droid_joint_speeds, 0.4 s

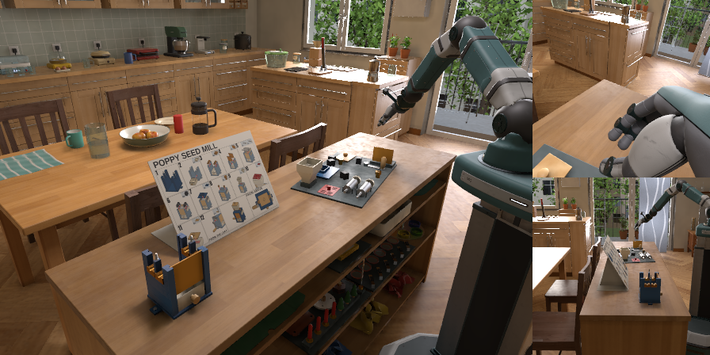R joints 108 51 85 -5 48, -131 -703 1014, 32 -46 -83, -81 -58 1, 20, tips 15 29 125, 24 64 125, 6 64 125. Torso joints 739. Base. Camera 977 556 1474, -37 -83 -42, -92 40 1

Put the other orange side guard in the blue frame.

[0.01, 0.27, -0.09, -0.18, 0.01, 0.79, 0.000, 0.000, 0.000, 0.000, 0.000, 0.000, 0.000, 0.000, 0.000, 0.000, 0.000, 0.000, 0.000]
